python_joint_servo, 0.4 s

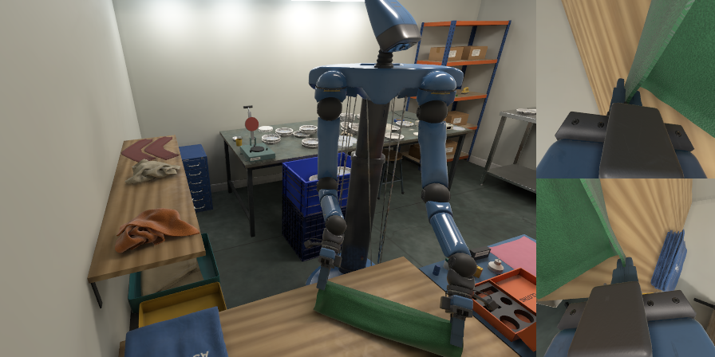R joints -10 15 82 -19 -52 -64, 689 -167 890, 74 -13 -66, 64 -12 75, 3. L joints 4 35 47 19 -36 -115, 792 228 871, 74 -14 -66, -65 11 -75, 7. Torso joints 709. Base. Camera 1466 -145 1676, -87 -23 -44, -25 97 -2
right.servo_j([-0.174, 0.264, 1.435, -0.337, -0.903, -1.116])
right.gripper.move(0.003)
left.servo_j([0.077, 0.614, 0.820, 0.333, -0.625, -2.012])
left.gripper.move(0.007)
torso.move(0.709)
base.move(0.000, 0.000, 0.000)

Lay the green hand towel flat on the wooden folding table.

right.servo_j([-0.208, 0.163, 1.524, -0.390, -0.880, -1.060])
right.gripper.move(0.000)
left.servo_j([0.095, 0.491, 0.996, 0.347, -0.657, -2.027])
left.gripper.move(0.006)
